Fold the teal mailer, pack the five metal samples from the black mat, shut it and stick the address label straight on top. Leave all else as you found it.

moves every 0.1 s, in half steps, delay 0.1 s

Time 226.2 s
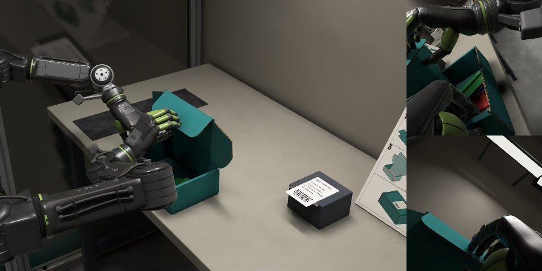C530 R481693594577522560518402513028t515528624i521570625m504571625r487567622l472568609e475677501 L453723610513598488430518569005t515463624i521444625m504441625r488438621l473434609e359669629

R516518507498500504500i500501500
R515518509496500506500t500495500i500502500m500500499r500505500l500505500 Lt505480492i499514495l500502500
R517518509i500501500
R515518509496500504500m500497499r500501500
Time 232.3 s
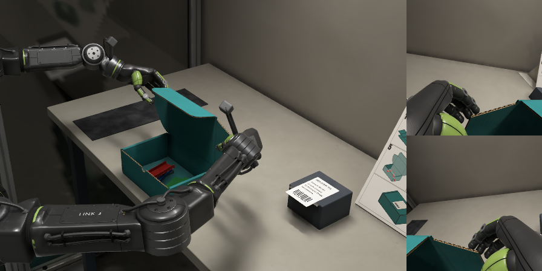C530 R518695575452557567581500559036t515521624i521572625m504572625r488573622l472575609e483670462 L470696637552557436422500437037t515479624i521427625m504427625r488427621l473425609e353668630

L498498498
Rt500504500i500495500m500496500r500495500l500495500 Lt500496501i500504500m500505500r500505500l500504500
hold
Rt500504500i500495500m500496500r500495500l500495500 Lt500496500i500505500m500505500r500505500l500505500
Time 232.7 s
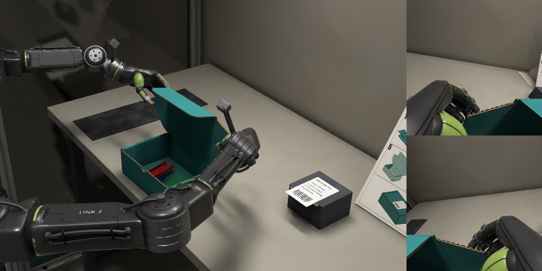C530 R518695576452558566581500558034t515522624i521571625m504572625r488572622l472573609e483670463 L470697637552557437422500437036t515479624i521428625m504428626r488428621l473426609e354668630

Rt500503500i500495500m500496500r500495500l500495500 Lt500495500i500505500m500505500r500505500l500505500
R498498500t500503500i500495500m500496500r500495500l500495500 L498496498t500495500i500505500m500505500r500504500l500505500
Rt500503500i500495500m500496500r500495500l500495500 Lt500496500i500505500m500506500r500505500l500505500
Rt500503500i500495500m500496500r500495500l500494500 Lt500495500i500505500m500506500r500505500l500505500
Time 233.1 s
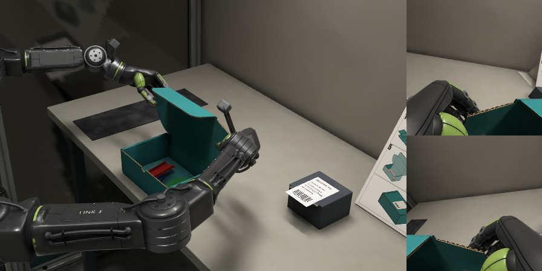C530 R518695576452558566581500558023t515527624i521564625m504566625r488565622l472566609e483670463 L470697637552557437422500437023t515472625i521435625m504435626r488435621l473433609e354668630

Rt500504500i500495500m500496500r500495500l500494500 Lt500495500i500505500m500506500r500505500l500505500
Rt500504500i500495500m500496500r500495500l500494500 Lt500495500i500505500m500506500r500505500l500505500
Rt500504500i500495500m500496500r500494500l500494500 Lt500495500i500505500m500506500r500505500l500505500
Rt500504500i500495500m500496500r500494500l500494500 Lt499495500i500505500m500506500r500505500l500505500
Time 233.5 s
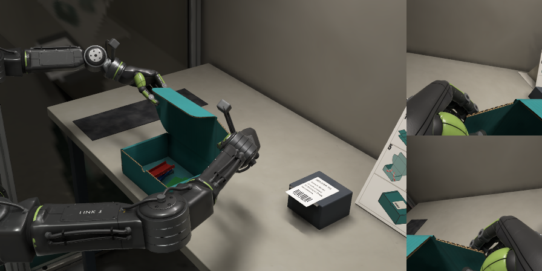C530 R518695576452558566581500558012t515532624i521557626m504560625r488558622l472558609e483670463 L470697637552557437422500437009t516466625i521442625m504444626r488442622l473440609e354668630

Rt500504500i500494500m500496500r500494500 Lt499495500i500505500r500505500l500505500
Rt500504500m500496500 Lt500495500i500505500m500503499r500504500l500505500
Rt499504500m500495500 Lt501496498i500502499r500506500l500506500
Rt499500500m499495500 Lt501491496i500503498m500503498r500502499
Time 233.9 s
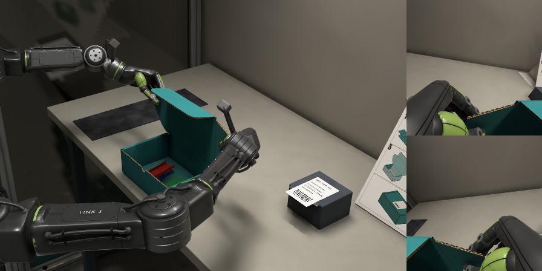C530 R518695576452558567581500558003t515536624i521552626m505555625r488552622l472553609e483670463 L470697637552557437422500437000t515463625i521447626m504447626r488447622l473447610e354668630

Rt500502499i500497499m499500500l500496500 Lt501485494i500505497m500505497r500503499
Rt501508498i499494498m500501499r500498499
Rt501513496i499491497m501499499r500497499
Rt501514495i499491496 Lm500504498r501503499
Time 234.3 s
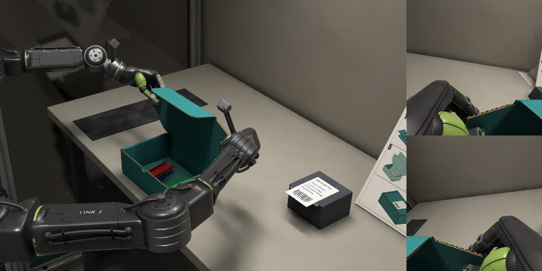C530 R518695576452558567581500558001t515536624i521551626m504553625r488551622l472550610e483670463 L471697637552558437422500437000t515462624i521448624m504448625r487449622l473450609e354668630

Rt501514495i499489496m500497499 Le504508500
Rr501496498 L498498498e504524502
Le502536502
Le506538502
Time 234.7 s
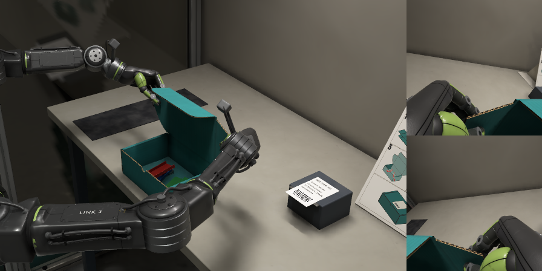C530 R518695576452558566581500558000t515538624i522550626m504552624r487551622l472549609e483670463 L471697637552558437422500437000t515462624i521448624m504448625r488449622l473450609e354673631

Le504538500
Re500496504 Le508536501
Rr500498499 L498498498498500502500e512540497
Le514540495
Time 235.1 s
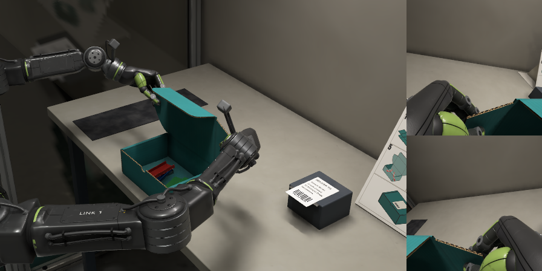C530 R518695576452558566581500558000t516537624i522550626m504552624r488550622l472549609e483669463 L470697637551558437422500437000t515462624i521448624m504448625r488449622l473450609e354681631

Le511542493
L498498498e513544491
Le515544489
Le517542487
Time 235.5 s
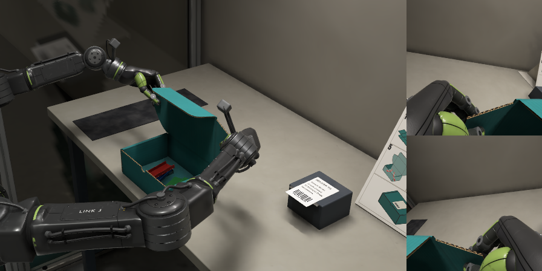C530 R518696576452557567581500558000t516537624i522550626m504552624r487551622l472549609e483669463 L470697637551558437422500437000t515462624i521448624m504448625r488449622l473450609e357690629

Le519540485
Le523540484
Le526540480
Li500504499r500504498e528538478
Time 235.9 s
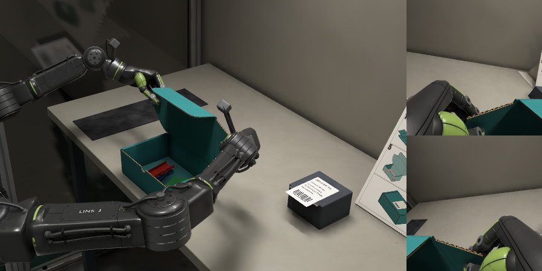C530 R518696576452557567581500558000t516537624i522550626m504552624r487551622l472549609e483669463 L470697637551558437422500437000t515462624i521448624m504448625r488449622l473450609e361699626

Le530536476
L498500498e532534474
Le534532472
Re502518502
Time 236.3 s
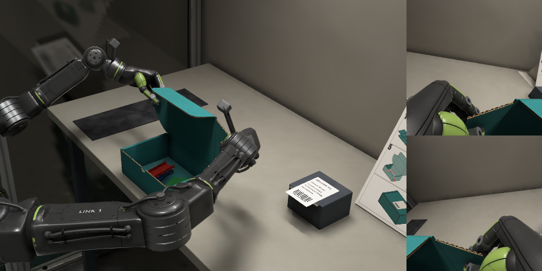C530 R518695576452557567581500558000t516537624i522550626m504552624r487551622l472549609e483669463 L470696637551558437422500437000t515462624i521448625m504448625r487449622l473450609e366705622

Re504532504
Re502536502
R496496500e502538506 Le500500500
Re499538510
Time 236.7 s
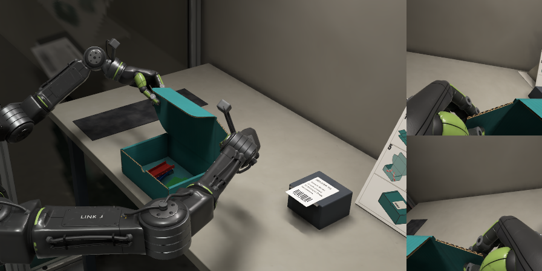C530 R518696576452557567582500558000t515537624i522550626m504552624r487551622l472549609e483674463 L470697637551558437422500437000t515462624i521448625m504448625r487450621l473450609e368707620

Re499542510
Re499540514 Le506504494
Re499540516
R496496500500498500500e497542520
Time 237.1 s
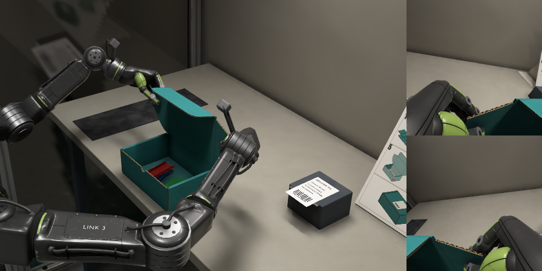C530 R518696576452558566582501558000t515537624i522550626m504552624r487551622l472549609e483685465 L470697637552558437422500437000t515462624i521448625m504448625r487450621l473450609e369707619

R496496502e495538520
Re492540522
Re492542525
R496496502e488542525
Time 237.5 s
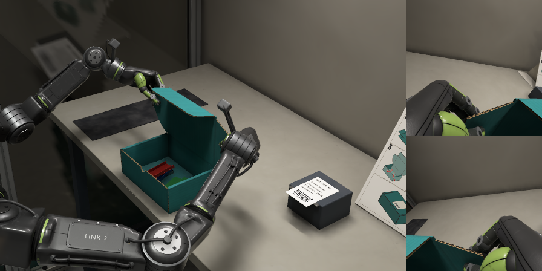C530 R518696576452558566581501558000t515537624i522550626m504552624r487551622l472549609e482692468 L470697637551558437422500437000t515462624i521448625m504448625r487450621l473450609e369707619

R496496502500500498500e488540531
Re486538533 Li499504498r501504498
R498496500e485536537
Re483534539
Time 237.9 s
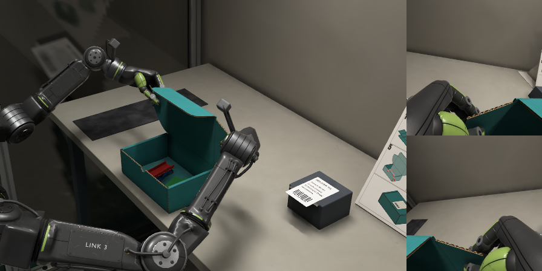C530 R518696576452558566581501558000t515537624i522550626m504552624r487551622l472549609e479700474 L470697637551558437422500437000t515462624i521448625m504448625r487450621l473450609e369707619

R496496500500504500500e483532535 L498500496498496500500
R492496497500518500500e485532507 L494500494498482500500e490522493
R486496495500530500500 L491498489500470500500
R482496495500536498500 L489498487500464500500
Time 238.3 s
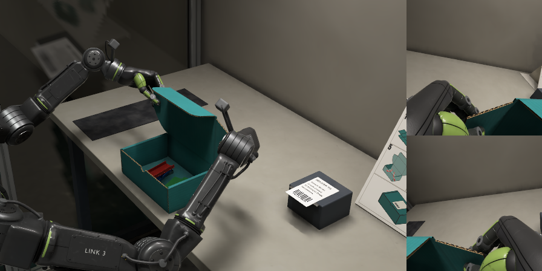C530 R518696576458558570587501550000t515537624i522550626m504552624r487551622l472549609e476710477 L470697636557557441428500430000t515462624i521448624m504448625r487450621l473450609e366711618

R482498495500538498500 L491498487500462500500
R482498497500536500500 L493500487500462500500
R482498499500536500500 L493500485500462500500
R480498499500538500500r501495498 L491500483498462502500i500503499r502506497
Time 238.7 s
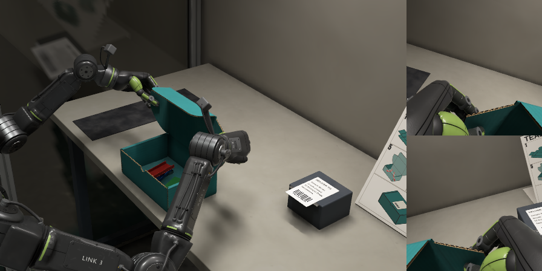C530 R516695574478558578596500527000t515537624i522550626m504552624r487552622l472549609e474713474 L469697635570558457447500415000t515462624i521448624m504448625r487448622l473450609e363715617

R478500500500538500500 L491500483498464502500
R476500500500536500500 L493500481498464500500
R474498502500536500500 L494500477500462500500
R469498506500538500500 L494500471500462500500
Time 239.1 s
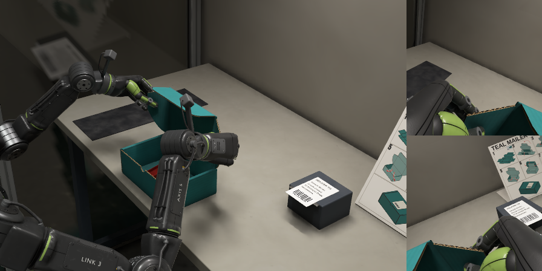C530 R513695573504558582600500496000t515537624i522550625m504552624r487552622l472549609e471718479 L467696632579558480476500403000t515462624i521448624m504448625r488448622l473450609e366720613

R465498507500538500500 L496500468498462500500
R461500513500536500500 L499500464498462500500r500505497
R457500517500536498500 L503502458500462498500
R453504519504534494500 L503506454502466494500
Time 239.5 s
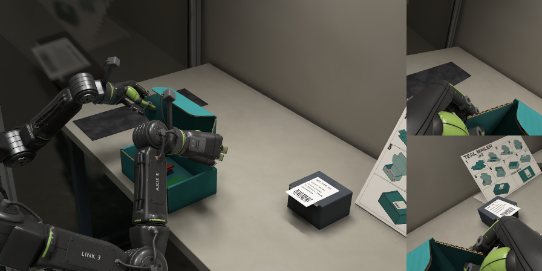C530 R508695574524558578596500470000t515537624i522550626m504552624r487551622l472549609e468719487 L466696628582558501501500400000t515461624i521447625m504448625r488449621l473450609e372722609

R451510516509528491500e477510538 L500512452507470490500t500487495i499505498r501502499
R451520508513520485500e479524511 L491522455511476483500
R452528498518512477500 L481530460516486475500i500507497r500497502
R455538491520504473500 L475540464518496473500e445550486
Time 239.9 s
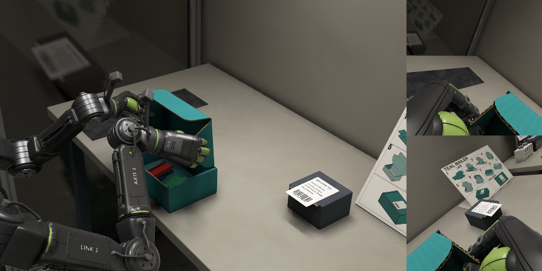C530 R500698575548547574585496447000t516538624i522553626m504551624r488547620l472549609e462725492 L465699619584547525526505404000t516460624i520444625m504447625r488452619l473450609e375729600

R461544487520496471500 L472546472520502473500e428546495
R471546486516488471500e477550428 L473548482522508474500e418540502
R479544486512486475500 L477544488520514479500
R484530493505488486500 L487528491511510489500t498489496i499509497
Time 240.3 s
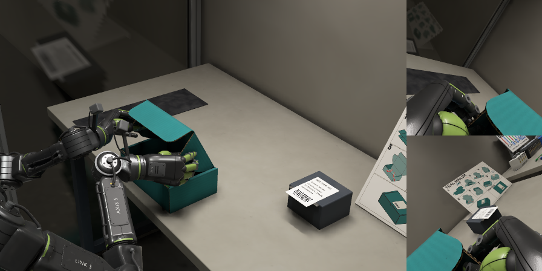C530 R494705570555525580583485447000t516538624i522553626m504551624r488547620l472549609e457735478 L459707615592525530527516405000t517460623i521444625m504447626r488449621l473450609e358737600

Ri497486495
R496504506498496500500
hold
Rt501510497i500491497m500500499
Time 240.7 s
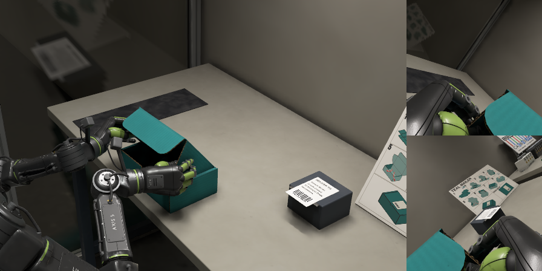C530 R493707569554521582584483449000t516538624i520553626m504551624r488547620l472549609e457735476 L457709614594521529525518405000t516460624i521444625m504447626r488449621l473450609e356738600

Rt501503499i501497499m501500500
Rt500499500i501501500m500501500r500501500l500501500
Rt500496500i500503500m500503500r500504500l500504500 Lt497489496i499509497m501506497
Rt500494500i499506500m499506500r500507500l500506500
Rt500489500i500514499m500513501r500517501l499516501
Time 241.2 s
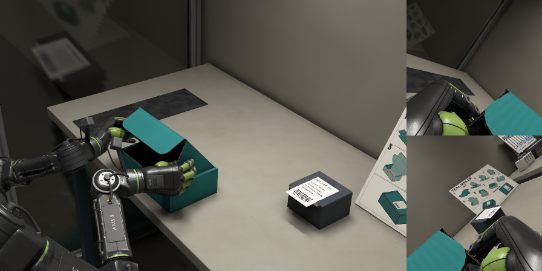C530 R493708570553521582584483449005t516535624i520557627m504553624r488550620l473552609e457735476 L457709614594521529525518405000t516460624i521444625m504447626r488449621l473450609e356738600

Rt499494500i500514498r500514501l500513500
Ri501507498m500507501r500510501l500507499
Ri501499499l500505499
Ri501496500
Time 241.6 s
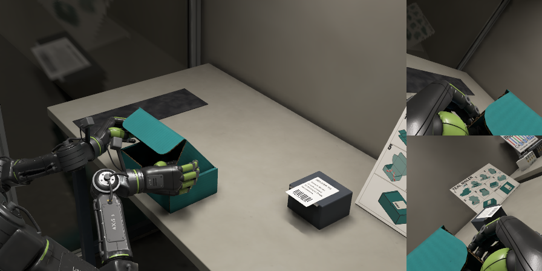C530 R492708570553522582585483450024t515528624i521569625m504565625r488565621l472565609e457735476 L457709614594521529525518405000t516460624i521444625m504447626r488449621l473450609e356738600

R492496493l500503500
R468488470496498500500
R452478448490494503500t500492500i500508500m500508500r500508500l500508500e504500468
R462472445477486506500t500480500i500520500m500519500r500518500l499519500
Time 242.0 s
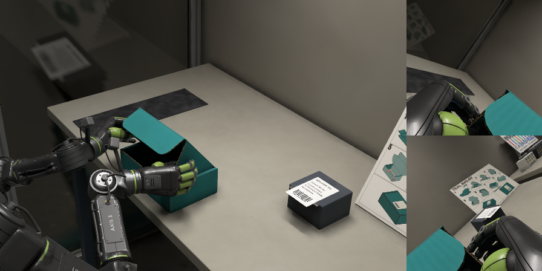C530 R488707566552524582585482451023t515528624i521566625m504566625r488567622l472569609e457736473 L458709614594521529525518405000t516460624i521444625m504447626r488449621l473450609e356738600

R481468453463478507500t500479500i500521500m500516500l500518500
R499464462451472510500m500514500r500513500l501511500
R506458470445468512500r500508500
R505456480443468512500l501501500e560420508
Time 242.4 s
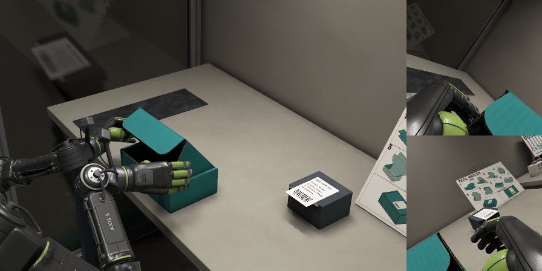C530 R484701557535551578594477473066t515506624i521588625m504586625r488586622l472589609e467725468 L458709614594521529525518405000t516460624i521444625m504447626r488449621l473450609e356738600

R502454494443468510500l500502499e556412528
R499450518443466506500 Lt496489496
R493446540444466502500
R488444555442466500500e530380576
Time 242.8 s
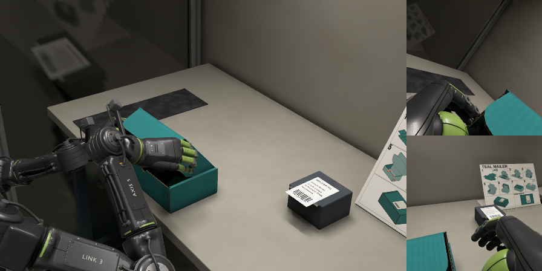C530 R484691557514582556598479507068t515505624i521589625m504588625r488589622l473588609e477706479 L458709614593521529525518405000t516460624i521444625m504447626r488449621l473450609e356738600

R485444561442466500500l499503499e526354560
R488444559446466500500e508352557
R487452561450466500500t500501500i500499500m500499500r500499500l499502499e490366557 Le498498500
R489472571458470503500e476392558
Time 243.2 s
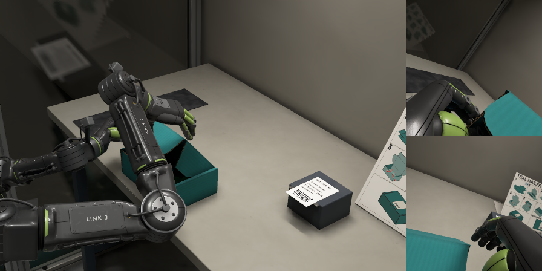C530 R481682567504597523593488536068t515505624i521589625m504588625r488589622l473588610e480682490 L458709614594521529525518405000t515460624i520444625m504447626r488449621l473450609e356738600

R490492581469472508500e465418564
R493514592481474513500e461440561
R498526588489480513500e462466557
R500520552497488508500
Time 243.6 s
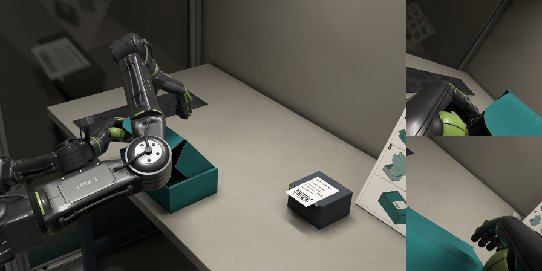C530 R479679584496600496582505557067t515506624i521588625m504588625r488588622l473586610e473662503 L458709614594521529525518405000t515460624i520444625m504447626r488449621l473450609e356738600

hold
hold
hold
hold
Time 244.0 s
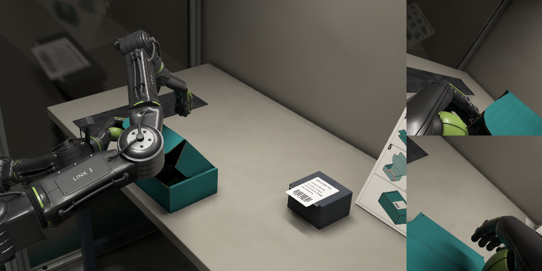C530 R479682591493600495579509561067t515506624i521588625m504588625r488588622l473586610e470661507 L458709614594521529525518405000t515460624i520444625m504447626r488449621l473450609e356738600

hold
R500500500
hold
hold
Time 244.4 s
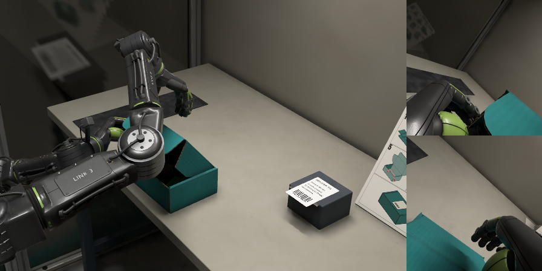C530 R479682591493600495579508561067t515506624i521588625m504588625r488588622l473586610e470661508 L458709614594521529525518405000t515460624i520445625m504447626r488449621l473450609e356738600

R498502498498500502500t500501500i500499500m500499500r500499500l499503499
R496522496491500509500 Lt498481492i500513495m500509496r500501499
R494542496487502515500r500499500 Lt499472486i499518492m501511494r500502499
R496548496489502515500 Lm501511494
